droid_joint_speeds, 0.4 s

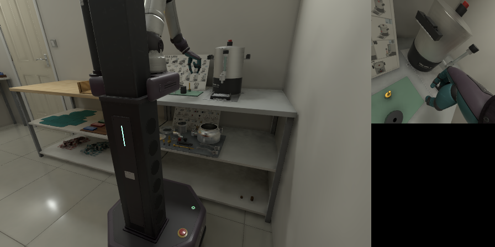R joints -6 30 4 104 -54 50 113, 546 -35 940, 2 -2 -100, 40 -92 2, 13, tips 15 25 125, 15 64 126, 6 43 74, -10 40 66, -22 39 59. Torso joints 664. Base. Camera -598 -419 1044, 86 35 -37, 37 -93 -2

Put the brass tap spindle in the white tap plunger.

[-0.17, 0.53, 0.03, -0.63, 0.13, 0.23, 0.06, 0.95, 0.000, 0.008, -0.004, 0.001, -0.016, -0.005, 0.000, 0.002, 0.000, 0.000, 0.000, -0.004, 0.003, 0.000, 0.000, 0.000, 0.000, 0.000, 0.000]
